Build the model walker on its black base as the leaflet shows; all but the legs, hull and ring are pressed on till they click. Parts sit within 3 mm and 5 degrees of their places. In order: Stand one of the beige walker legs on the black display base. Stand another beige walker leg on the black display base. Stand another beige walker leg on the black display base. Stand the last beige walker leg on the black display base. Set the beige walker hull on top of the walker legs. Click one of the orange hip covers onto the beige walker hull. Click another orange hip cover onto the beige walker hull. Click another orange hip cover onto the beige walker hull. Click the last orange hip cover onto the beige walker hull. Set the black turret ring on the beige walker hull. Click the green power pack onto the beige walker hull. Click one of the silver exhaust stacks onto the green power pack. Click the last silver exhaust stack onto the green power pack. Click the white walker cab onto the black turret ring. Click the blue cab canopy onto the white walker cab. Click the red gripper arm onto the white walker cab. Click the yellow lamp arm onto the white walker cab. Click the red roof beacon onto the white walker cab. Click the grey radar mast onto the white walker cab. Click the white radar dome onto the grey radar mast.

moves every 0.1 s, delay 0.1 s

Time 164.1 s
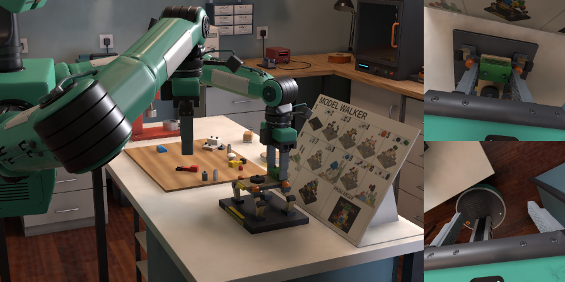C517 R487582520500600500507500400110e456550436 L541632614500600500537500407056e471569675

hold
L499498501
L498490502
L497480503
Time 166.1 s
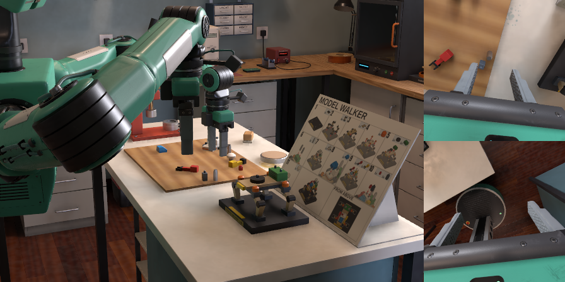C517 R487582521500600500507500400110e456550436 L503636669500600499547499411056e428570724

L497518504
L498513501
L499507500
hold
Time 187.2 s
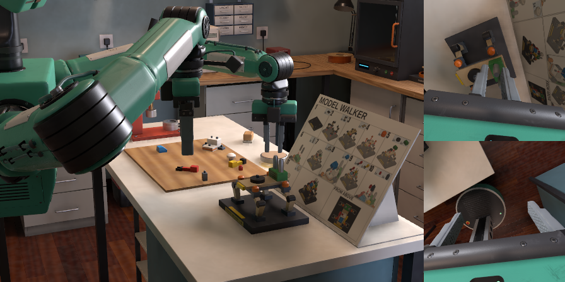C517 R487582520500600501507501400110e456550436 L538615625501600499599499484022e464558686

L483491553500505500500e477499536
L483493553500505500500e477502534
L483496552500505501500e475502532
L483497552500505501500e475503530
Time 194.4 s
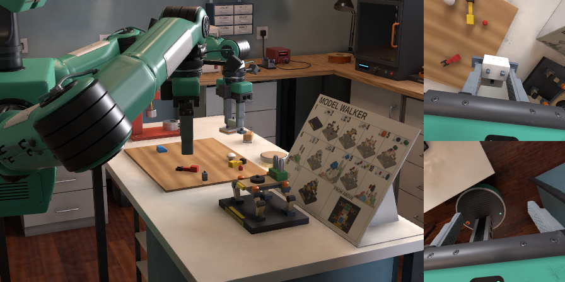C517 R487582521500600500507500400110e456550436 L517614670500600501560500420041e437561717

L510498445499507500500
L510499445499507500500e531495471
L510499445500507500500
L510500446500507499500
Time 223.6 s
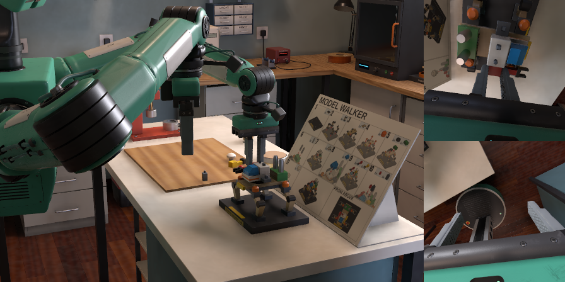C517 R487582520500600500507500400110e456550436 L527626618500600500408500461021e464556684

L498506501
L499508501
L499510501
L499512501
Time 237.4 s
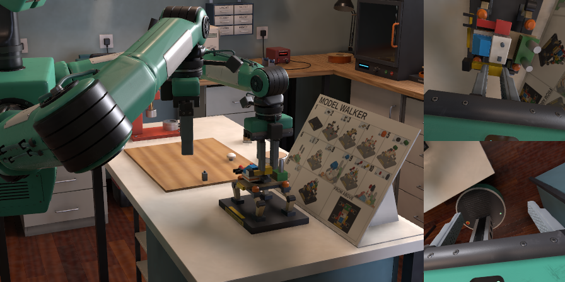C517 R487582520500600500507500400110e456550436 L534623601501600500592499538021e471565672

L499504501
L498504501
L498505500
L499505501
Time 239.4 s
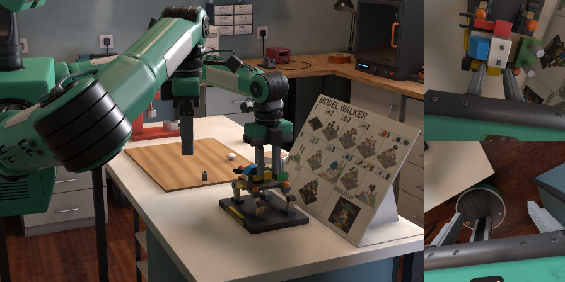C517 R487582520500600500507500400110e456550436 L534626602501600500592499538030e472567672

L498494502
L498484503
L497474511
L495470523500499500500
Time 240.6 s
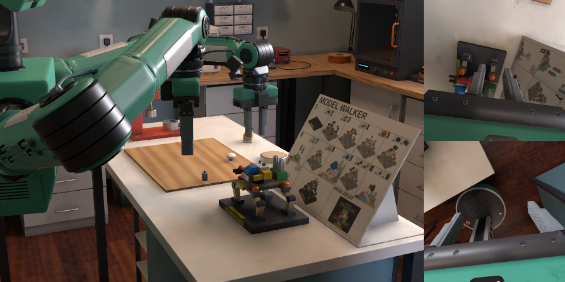C517 R487582520500600501507500400110e456550436 L528613646501600499590499543030e453562702

L491513554500498500500e478509526
L492516553e479510523
L492519552500498501500
L492522551
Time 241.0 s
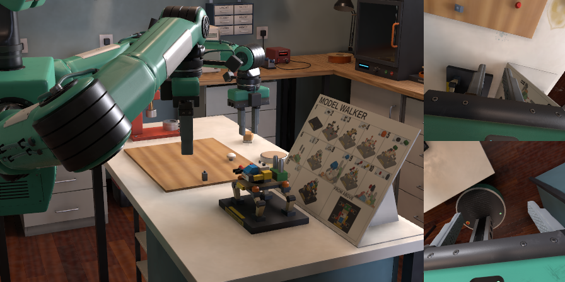C517 R487582521500600500507500400110e456550436 L525620669501600499589500545030e443566714

L493526548501498500500
L494530543
L495531536500499499500e488512510
L495532527500499499500
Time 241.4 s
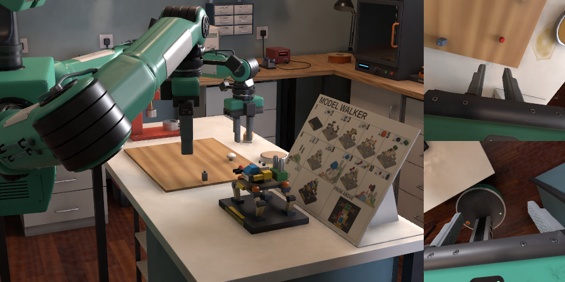C517 R487582521500600500507500400110e456550436 L523632687501600499589500546030e435573720

L496530518
L498527510
L499521504
L499515501
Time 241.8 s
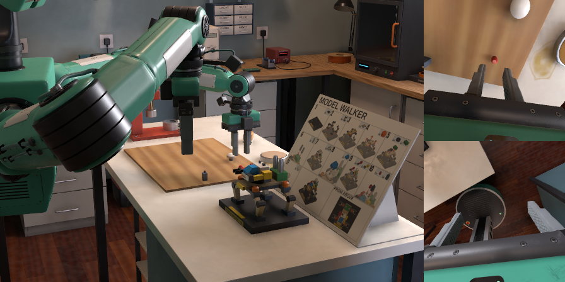C517 R487582521500600500507500400110e456550436 L522644693501600500588499547030e434578722

L499508500
L499503500
hold
hold
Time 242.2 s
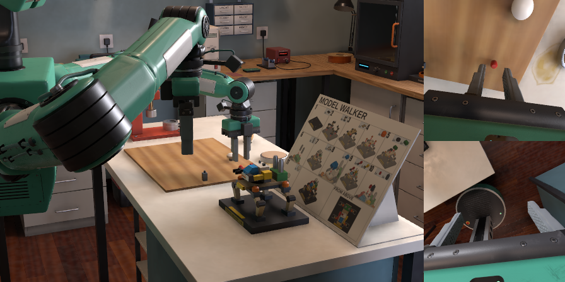C517 R487582521500600500507500400110e456550436 L522647693501600500588499547030e434579722

hold
hold
L499499499
hold
L499499499
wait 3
L499504500500500500496
L499509500
L499514500
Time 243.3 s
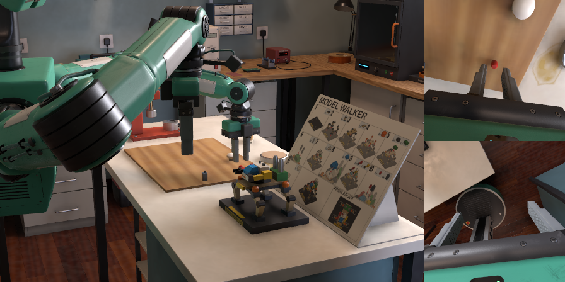C517 R487582521500600500507500400110e456550436 L522649693501600500588499547026e434580721

L499514500
L499512500
L499507500
hold
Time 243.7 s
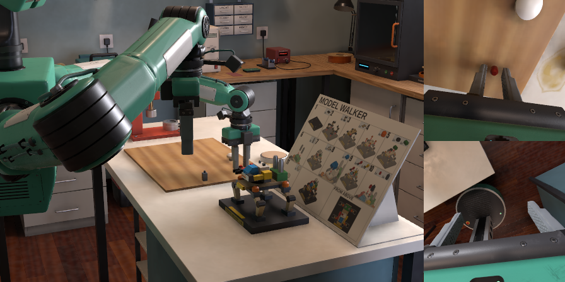C517 R487582521500600500507500400110e456550436 L522654693501600500588499547026e434582721

L499500500
hold
hold
L499499500500500500474
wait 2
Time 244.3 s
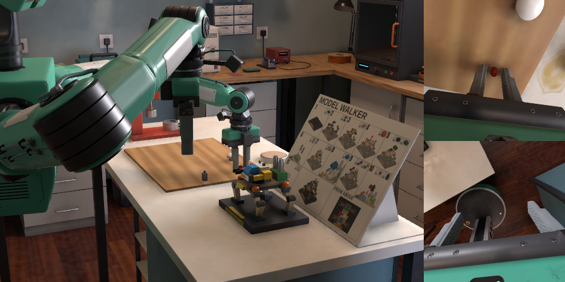C517 R487582521500600500507500400110e456550436 L522654693501600500588499547012e434582721

hold
L499494499e504495498
L499484499
L500472497
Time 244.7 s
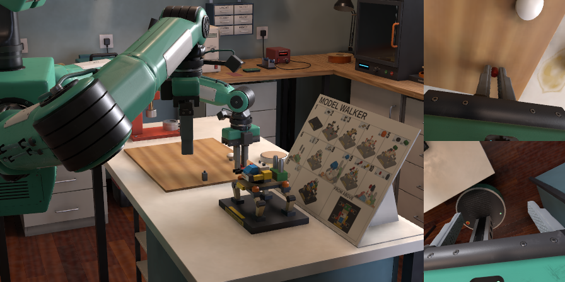C517 R487582521500600500507500400110e456550436 L522651693501600500588499547012e434580721

L500463494
L500456488
L501453481e507480494
L502454473500501501500e512480490
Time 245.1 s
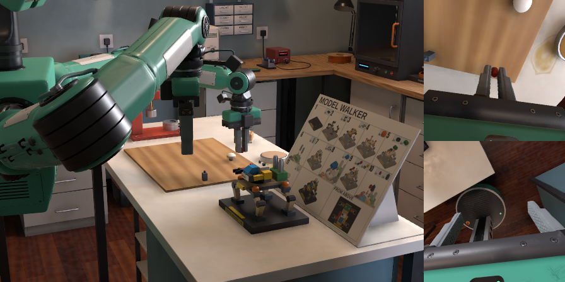C517 R487582521500600500507500400110e456550436 L523634688501600500588499547012e435573721

L502458466500502501500e515480487
L503464461500502500500
L503469457500502500500
L503474453500502500500
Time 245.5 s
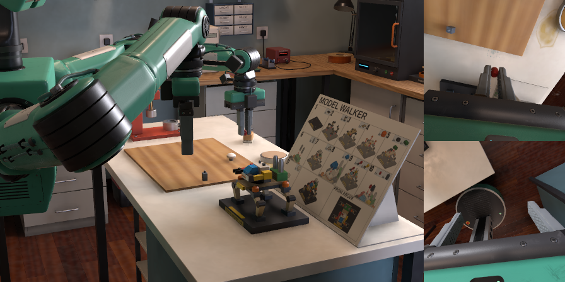C517 R487582521500600500507500400110e456550436 L524618671501600500590499545012e441566715

L504478451500502500500
L505483450e524490475
L504487448499502500500e524490473
L504491447e524491471
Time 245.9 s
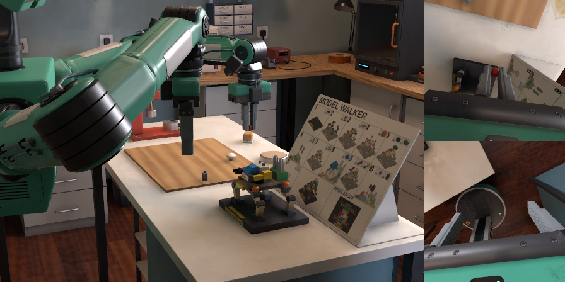C517 R487582521500600500507500400110e456550436 L527611650501600500591500542012e451561705

L504494447500502500500
L504498448500502500500
L504502451
L504506456499502500500
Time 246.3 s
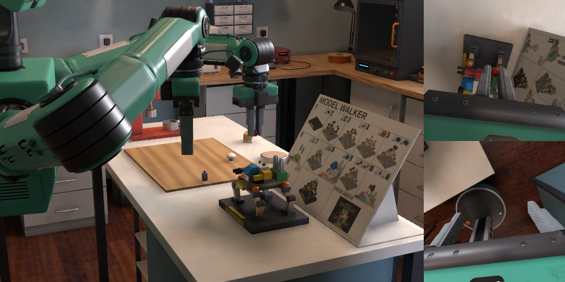C517 R487582520500600500507500400110e456550436 L529610627500600500592500540012e461560691

L503508462e517502473
L502510470500501499500
L501512481
L499513490
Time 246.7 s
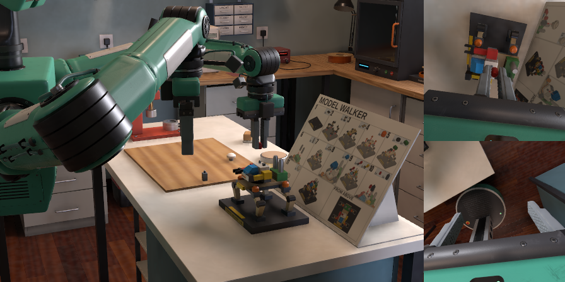C517 R487582520500600500507500400110e456550436 L530615614501600500592499538012e466561682

L499511496
L499508499
L499504500
L499502500
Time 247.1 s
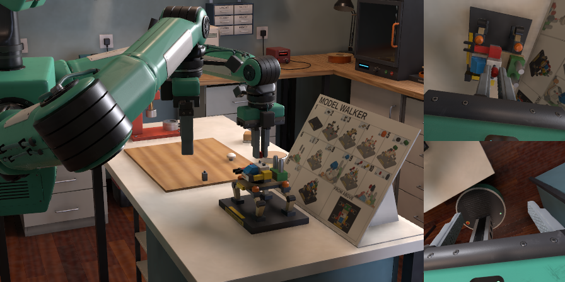C517 R487582520500600500507500400110e456550436 L530619612501600500592499538012e467564682

hold
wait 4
L498499502
hold
hold
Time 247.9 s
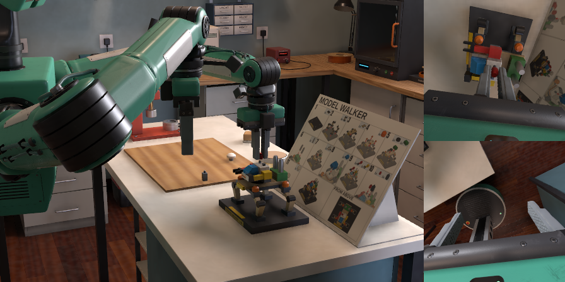C517 R487582520500600500507500400110e456550436 L530619612501600500592499538012e467564682

hold
L499500501
L499501501
L498503501
L498504501
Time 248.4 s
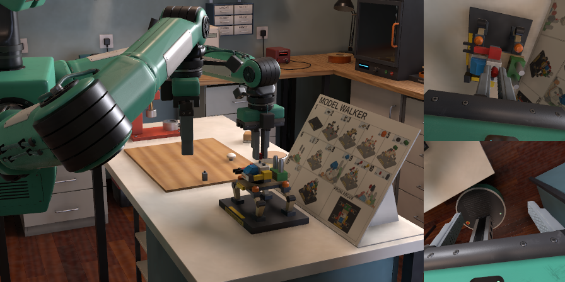C517 R487582520500600500507500400110e456550436 L530620613501600500592499538012e467564682

L499504501
L499504500
L499506500
L499505501
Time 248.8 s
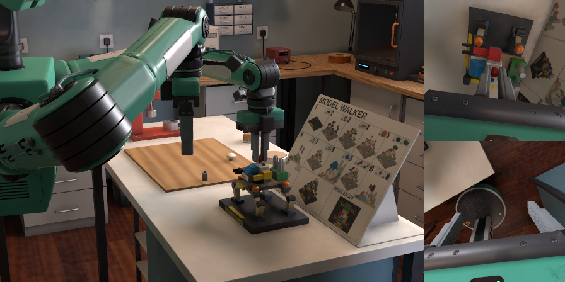C517 R487582520500600500507500400110e456550436 L530622612501600500592499538012e467565682

L499505501
L499507501
L499510501
L499511501
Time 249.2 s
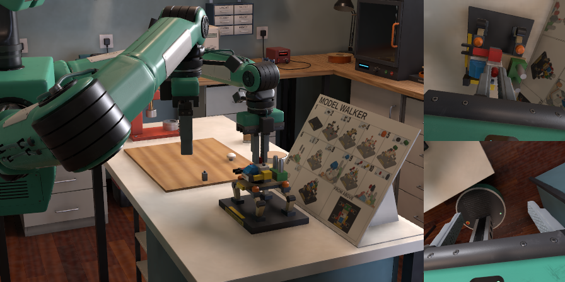C517 R487582520500600500507500400110e456550436 L530622613501600500592499538012e467566682

L500500501500500500500
L499500501
hold
hold
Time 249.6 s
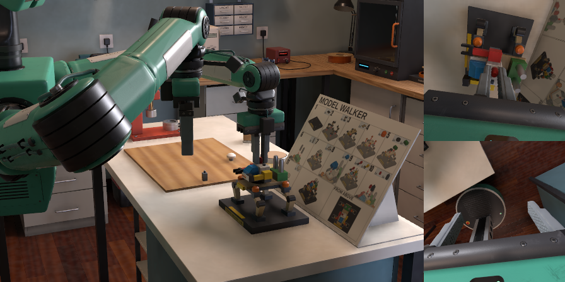C517 R487582520500600500507500400110e456550436 L530622613501600500592499538012e467566682

hold
hold
L499500501500500500510
L498500501500500501500
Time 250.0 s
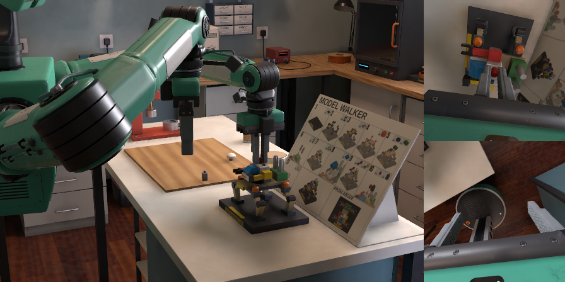C517 R487582520500600500507500400110e456550436 L530622613501600500592499539012e467566682

hold
L497493502
L496484505
L491478514
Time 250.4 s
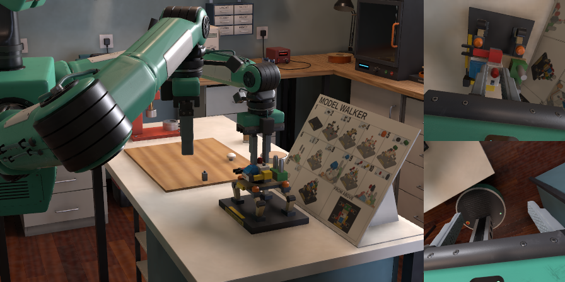C517 R487582520500600500507500400110e456550436 L530621613500600500592500539022e467565683

L483479526500501500500
L476485536499502500500e478493534
L472490543499503500500e473496539
L471496546500503500500e470501540
